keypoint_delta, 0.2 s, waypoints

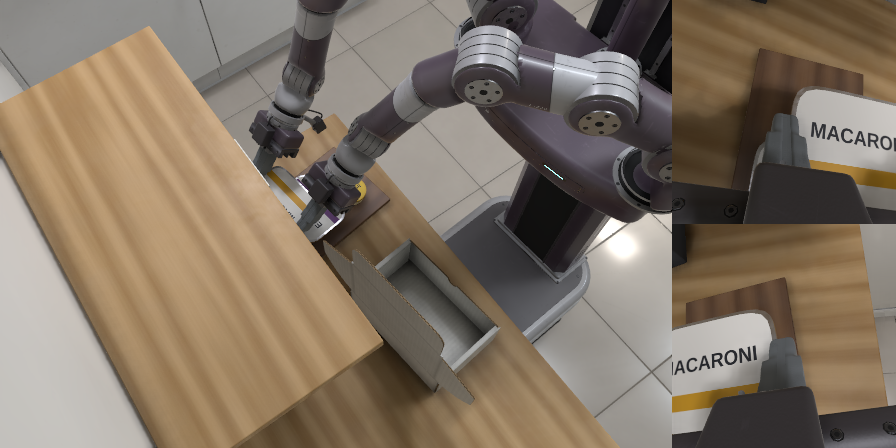R -212 1083 639, -47 72 -51, -66 10 75, 0. L -116 1084 529, -57 71 -41, -66 -10 74, 0. Base. Camera 1194, -5 90 44, 100 5 0

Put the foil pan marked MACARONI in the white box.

R543488497502499499501500499 L540486501501500500501500500 B500500500
